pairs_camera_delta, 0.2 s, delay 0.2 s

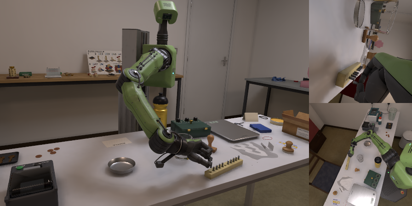R 211 218 835, 83 53 -17, 32 -21 92, 0, tips 18 37 106, 19 54 108, 6 44 67, -10 42 60. Base. Camera 1196, 4 -97 -24

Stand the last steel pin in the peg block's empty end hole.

position x=-1 y=+16 z=+3 rotation rx=-0.8 ry=+3.3 rz=+0.8 thumb thumb_x=+0 thumb_y=+2 thumb_z=-1 index index_x=+1 index_y=-4 index_z=-2 middle middle_x=+0 middle_y=+0 middle_z=+0 ring ring_x=+0 ring_y=+0 ring_z=+0 | base forward=+0 left=+0 turn_left=+0.0
